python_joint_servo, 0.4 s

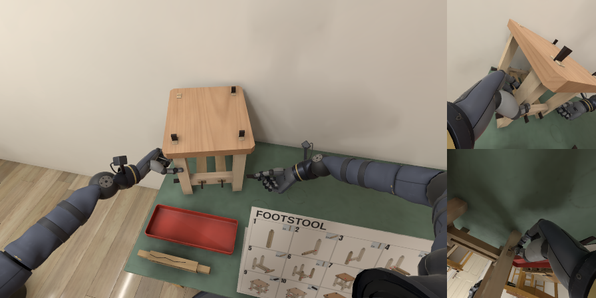R joints 43 55 -84 75 141 -38 77, 503 -219 81, 26 96 -5, -2 -4 -100, 0, tips 15 38 125, 16 55 126, 7 45 63, -10 42 56, -22 42 51. L joints 29 38 -52 89 102 -23 13, 542 47 182, -11 -90 -43, -99 13 0, 17, tips 16 -26 124, 16 -70 125, 6 -45 63, -10 -43 56, -22 -42 51. Torso joints 780. Base. Head -11 51. Camera 125 -15 746, 62 -13 -77, -20 -98 0
right.servo_j([0.749, 0.956, -1.459, 1.300, 2.465, -0.671, 1.339])
right.gripper.move(0.000)
right.move_thumb(0.015, 0.038, 0.125)
right.move_index(0.016, 0.055, 0.126)
right.move_middle(0.007, 0.045, 0.063)
right.move_ring(-0.010, 0.042, 0.056)
right.move_little(-0.022, 0.042, 0.051)
left.servo_j([0.500, 0.661, -0.900, 1.548, 1.779, -0.394, 0.231])
left.gripper.move(0.017)
left.move_thumb(0.016, -0.026, 0.124)
left.move_index(0.016, -0.070, 0.125)
left.move_middle(0.006, -0.045, 0.063)
left.move_ring(-0.010, -0.043, 0.056)
left.move_little(-0.022, -0.042, 0.051)
torso.move(0.780)
base.move(0.000, 0.000, 0.000)
head.move(-0.200, 0.886)

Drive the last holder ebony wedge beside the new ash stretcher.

right.servo_j([0.745, 0.945, -1.456, 1.297, 2.470, -0.665, 1.348])
right.move_thumb(0.017, 0.047, 0.122)
right.move_index(0.018, 0.046, 0.123)
right.move_little(-0.021, 0.041, 0.052)
left.servo_j([0.500, 0.663, -0.900, 1.550, 1.779, -0.394, 0.232])
left.gripper.move(0.002)
left.move_thumb(0.020, -0.053, 0.115)
left.move_index(0.019, -0.044, 0.116)
left.move_middle(0.007, -0.044, 0.063)
left.move_ring(-0.011, -0.043, 0.055)
left.move_little(-0.021, -0.041, 0.051)
head.move(-0.198, 0.886)
